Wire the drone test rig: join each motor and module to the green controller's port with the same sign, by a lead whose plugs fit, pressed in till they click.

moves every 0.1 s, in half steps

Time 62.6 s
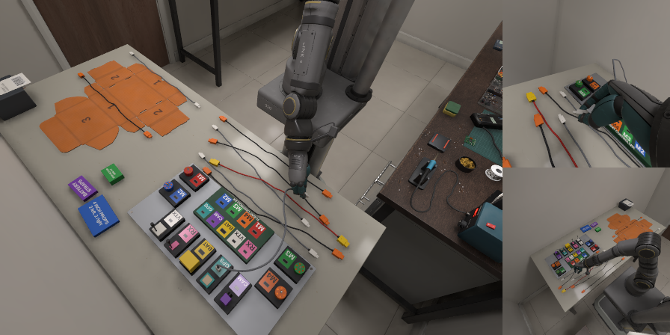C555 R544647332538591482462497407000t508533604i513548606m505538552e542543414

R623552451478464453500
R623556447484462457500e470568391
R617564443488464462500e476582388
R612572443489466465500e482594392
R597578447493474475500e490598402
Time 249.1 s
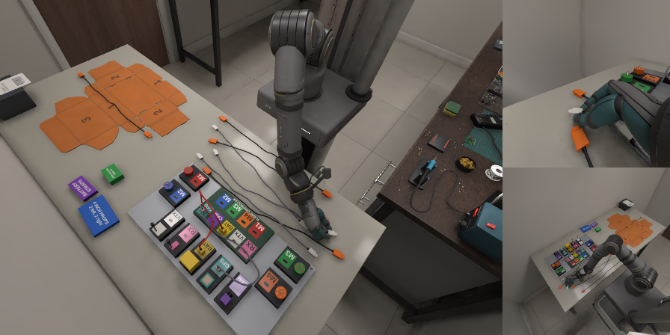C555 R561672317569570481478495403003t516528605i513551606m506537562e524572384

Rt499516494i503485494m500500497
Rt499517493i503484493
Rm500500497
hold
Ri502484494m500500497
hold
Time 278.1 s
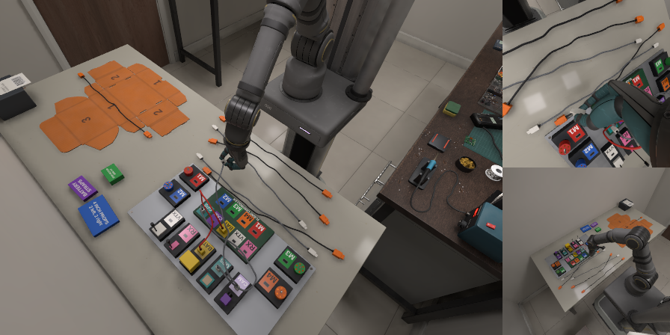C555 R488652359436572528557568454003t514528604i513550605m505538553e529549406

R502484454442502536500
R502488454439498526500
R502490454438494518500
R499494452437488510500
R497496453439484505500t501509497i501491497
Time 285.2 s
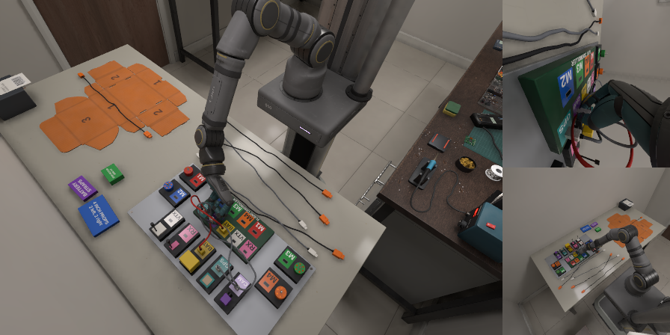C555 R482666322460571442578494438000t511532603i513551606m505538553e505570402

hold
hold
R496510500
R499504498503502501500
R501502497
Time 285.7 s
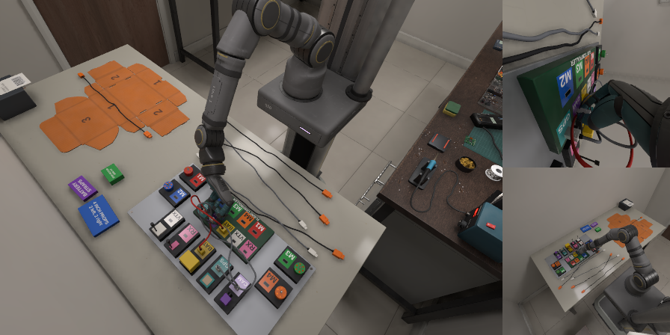C555 R482666322460571443578495438000t511532603i513551606m505538553e505569402

R501500497i506470484
R501500497t504518492i505477489m500500502
Rt502504499i501491497m500500504
Rt501493501i500502499m500498507
Rt501493501i500504500m500499507
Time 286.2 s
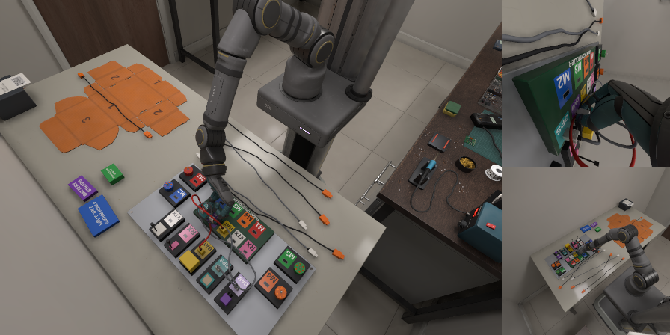C555 R483666322459572443578496438003t512528604i513552605m505536558e506569402

Rt501493501i500505500
R498498501t501494501
R502496506492500497500m500500502
R506492508485502491500
R508494514480504489500i499499500m500500501
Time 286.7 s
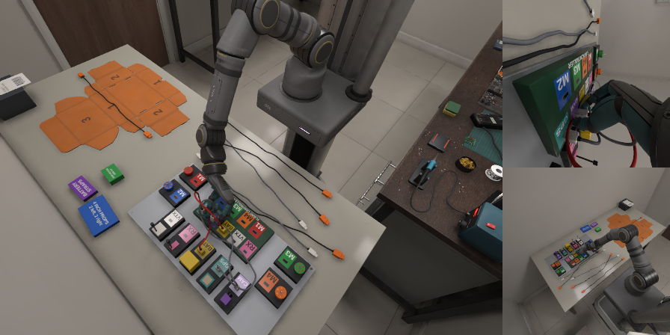C555 R483665322461570440578491438012t513522605i513556605m505536562e505569403

R508498514479504487500t501500500i500499500
R507504512485502491500t500502500i500499500
R505510507
R500508500
R495506493
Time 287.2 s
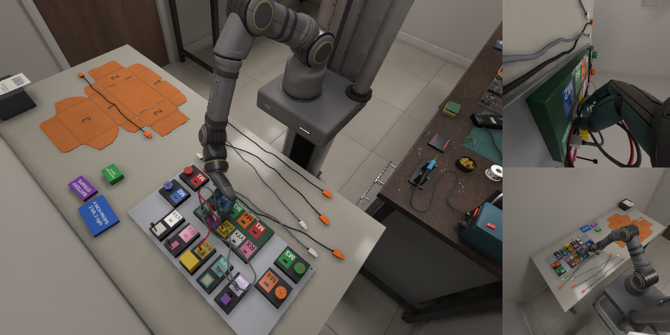C555 R484666324463567435576482438009t512524605i513555605m505536563e502571404

R490504491t501501500
R488502488
R486502487
R488502488t502499500
R490502491
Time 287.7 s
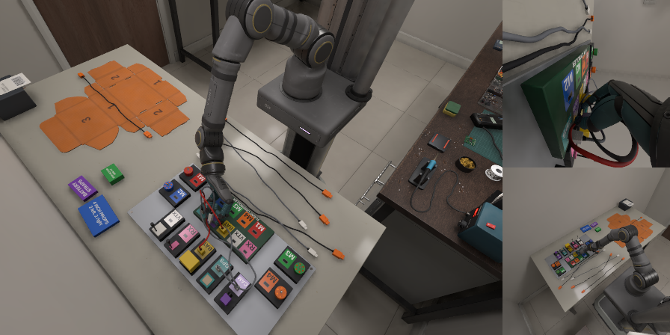C555 R482666322463567435576482438007t512526604i513555605m505536563e502572403

R492500492
R497492497t502498501
R500484500t502497501
R503476501504496500500
R503472503510492498500
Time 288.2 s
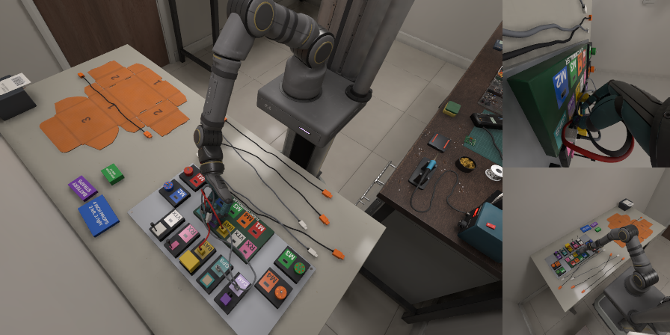C555 R482664321464568436577483439009t514523605i513555605m505536563e502571404

R501474502514488498500t499499500
R498478501516488497500t499500500
R497486499513490499500
Rt499501500
hold
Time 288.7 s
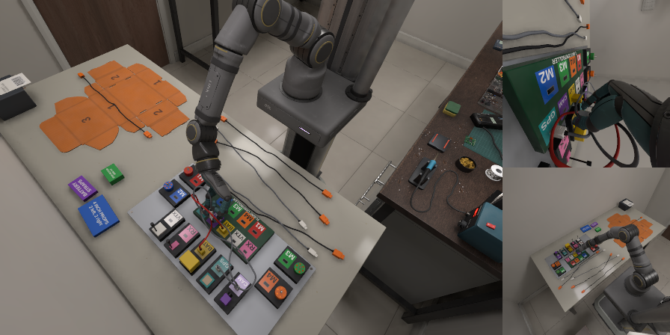C555 R482660322469573440581487443010t513523605i513555605m505536563e505568403

hold
hold
hold
hold
hold
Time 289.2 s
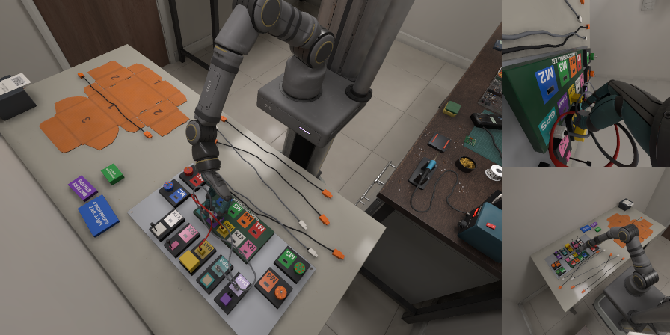C555 R482660321469573440581487443009t513524605i513555605m505536563e506568403

hold
R501498497493510505500
R503496497488520512500
R503496497485528515500
R503498497486528517500
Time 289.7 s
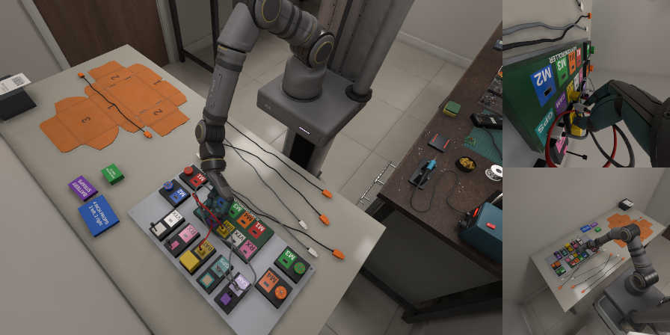C555 R482660321458567439575488435009t513524605i513555605m505536563e506567404

R502500499490520511500
R500500500
hold
Rt500503500i500498500
Rt499506500i500496500
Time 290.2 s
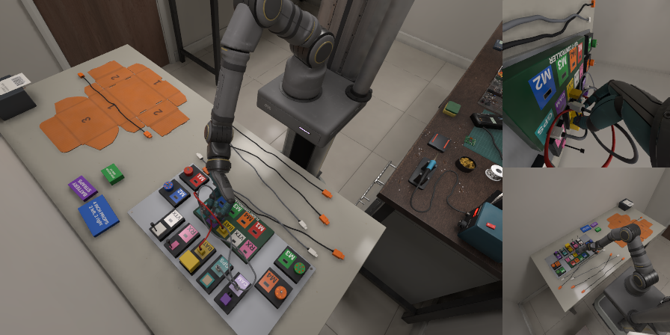C555 R482660321451563440571488430007t513525605i513554605m505536563e506566404

Ri500496500
Rt499506500i500495500
Rt500506500i500495500
Rt500506500i500495500
Rt500506500i500495500
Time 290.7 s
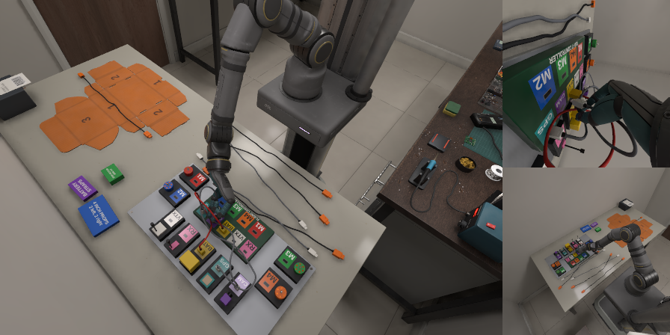C555 R482660321451563440571488431000t512533605i513548606m505536563e506566404

Rt500507499i501494499
Rt500508499i501494499
Ri501494499
Ri501494499
Ri501493498
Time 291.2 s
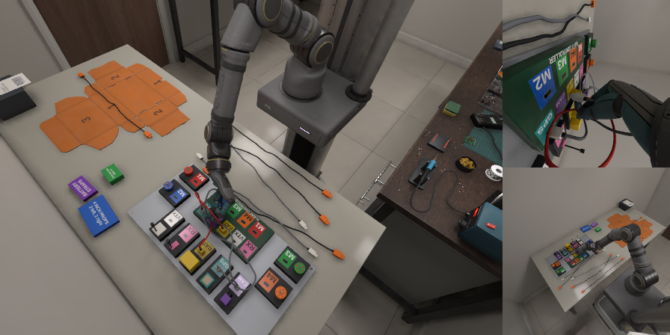C555 R482660321452563440571488431000t512535606i514545606m505537562e506566404

Rt501511497i501492497m500500499
Rt502517494i502487495m500500497
Rt503521492i503483493
Rm500500497
Rm500500497
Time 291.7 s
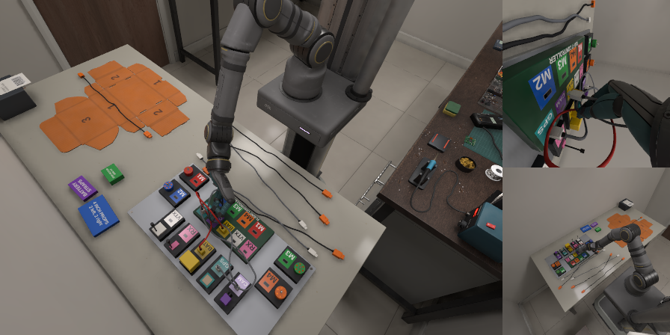C555 R482660321452563440571488431000t512537605i514544606m505537559e506566404

hold
Rm500500497
hold
Rm500500497
hold
R501492502m500500498
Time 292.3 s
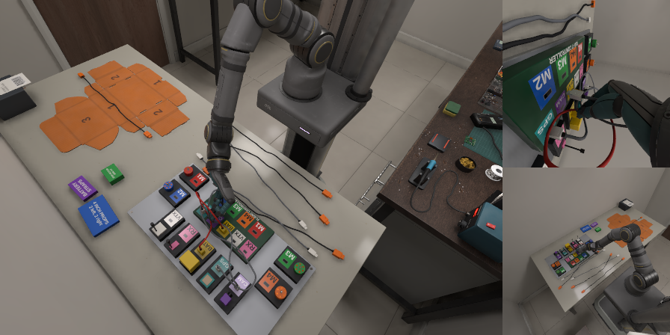C555 R482660321452563440571488431000t513537605i514544606m505537555e506566404

R503482507m500500498
R508468523504496500500
R512460543510492502500
R515460559515482504500
R513470571515474504500
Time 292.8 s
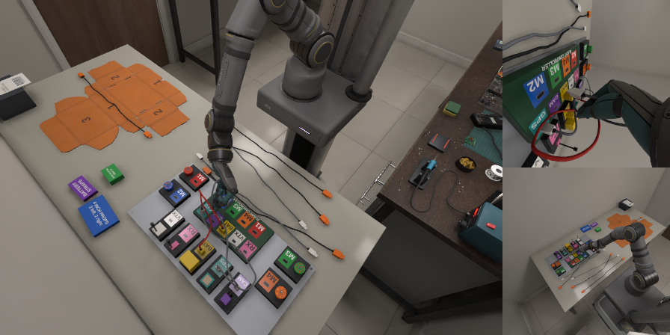C555 R484654326453565440574492433000t513537605i514544606m505538553e510559409

R513482575514464503500
R510494578512456502500
R510502583509448500500
R510510587508444499500
R508518590507440495500m500500499
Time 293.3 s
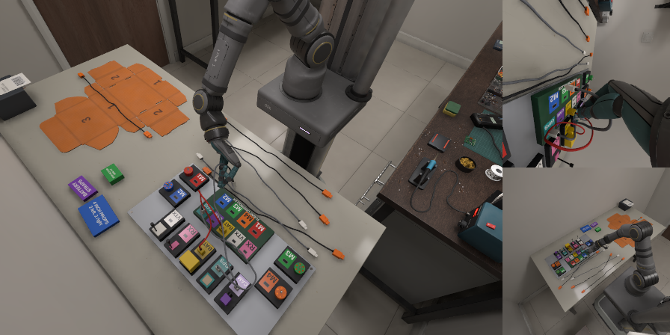C555 R487652342472569434591498459000t511538605i515544606m505538553e511556414

R509528592508436494500
R509540586509440492500
R508552575510448493500
R507556556507462495500
R505550531
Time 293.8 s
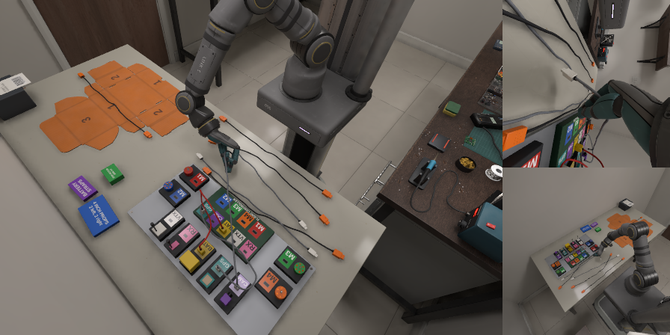C555 R491661359502574432600495497000t510538605i515544606m505538553e504563413

R502540510
R500528496
R500520489
R498516486
R498514486
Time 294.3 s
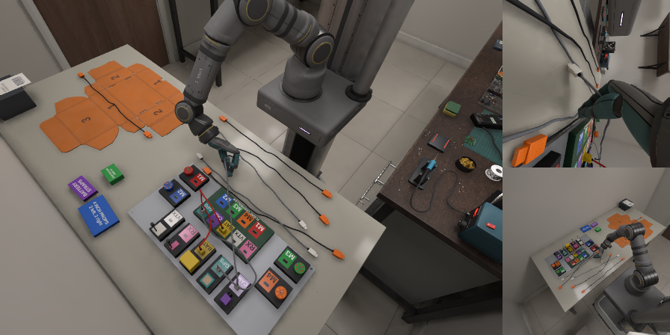C555 R491667359505574433600494501000t510538605i515544606m505538553e501568411

R499510487
R498506490t504515494i502486494m501500500
Rt503500499i500499498m500500502
R499502498t503483500i499515500m500499505
R500500500t502478500i499519500m500499505
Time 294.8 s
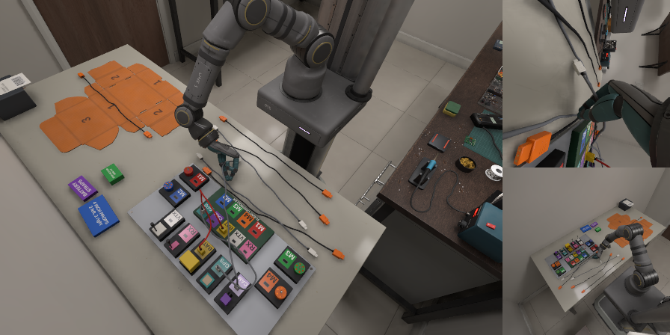C555 R491669357505574433600495501000t512535605i514547605m505538555e500570410

hold
Rm500500502
Rm500500504
hold
hold
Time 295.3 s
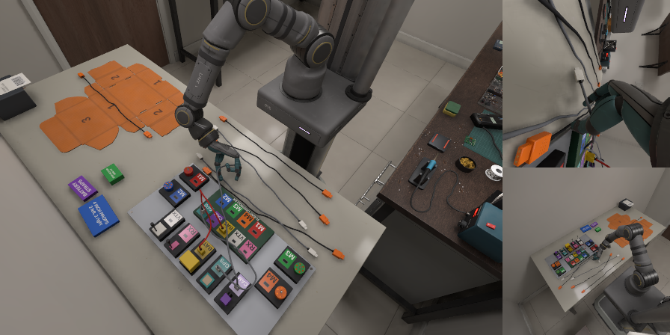C555 R491669357505574433600495501022t512516605i513563606m505537561e500569410

hold
hold
hold
hold
hold
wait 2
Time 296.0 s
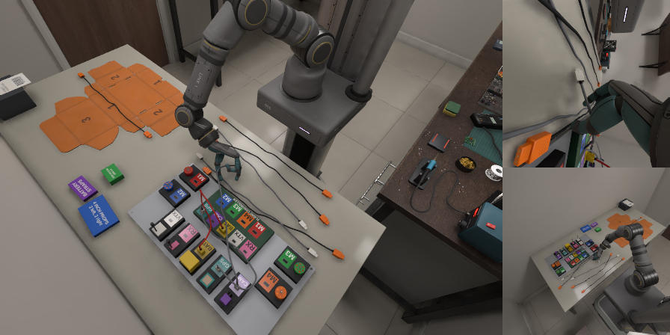C555 R491669357505574433600495501022t512515605i513563606m505537562e500569410

hold
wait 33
R499498503
R501492506
R499484513
R501470522
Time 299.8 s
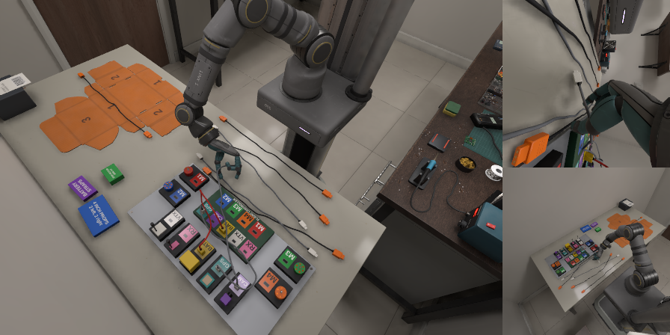C555 R491667358505574433600495501022t512515605i513563606m505537562e500569410

R500460526
R500454526
R501450523
R500450520
R501454517
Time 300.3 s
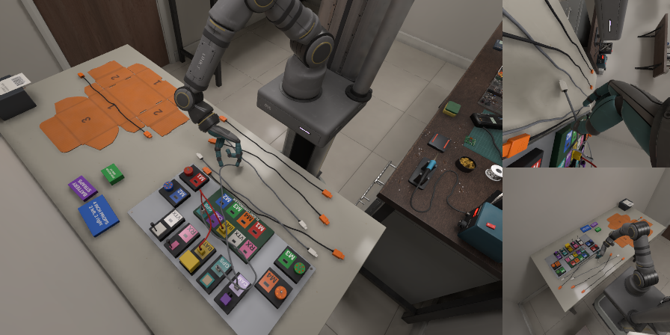C555 R491658363504574433600495501022t512515605i513563606m505537562e505561414

R498464512
R499478507
hold
hold
hold
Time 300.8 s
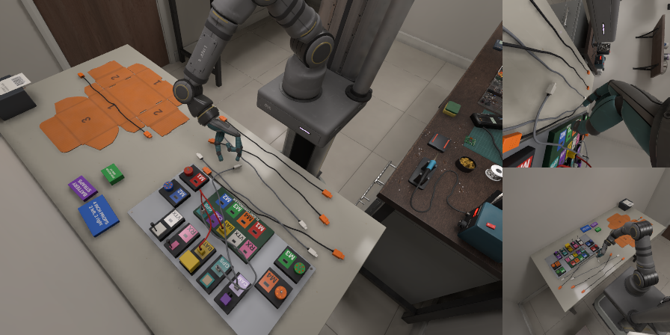C555 R491654364505574433600495501022t512515605i513563606m505537562e507558416

hold
hold
hold
R495496493500504500500t500505500i500497500
R489496485500510500500t500507500i500494500
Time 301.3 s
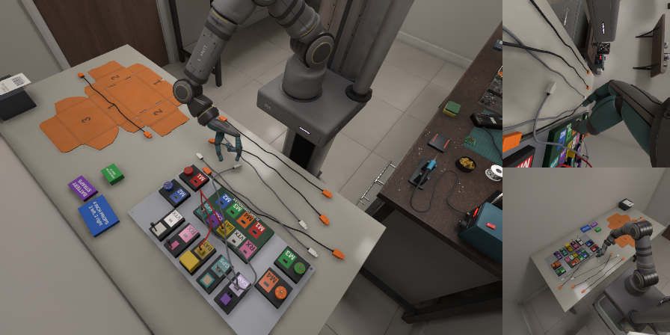C555 R491654364504574433600495500019t512518605i513562606m505537562e507558416

R481494471497520499500i500494500
R475496463494530501500t500506499i500494499e497500508
R473498457492538501500t500501500i500498500e498498510
R473500457492542501500
R473504457492542501500t500499500
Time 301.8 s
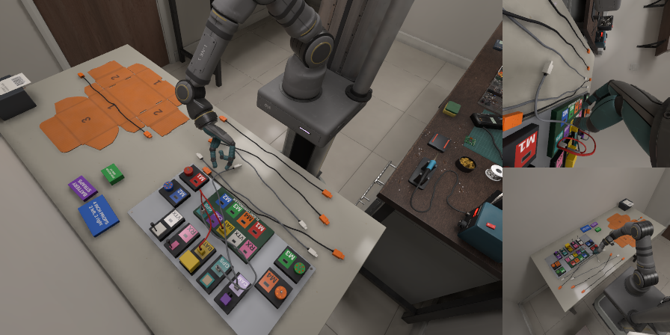C555 R485653356488571431597494477012t512522605i513557606m505537562e507558417

R473508457493542503500
R472510455493542503500
R469512454493540505500
R464516448494532502500
R461518445496522502500
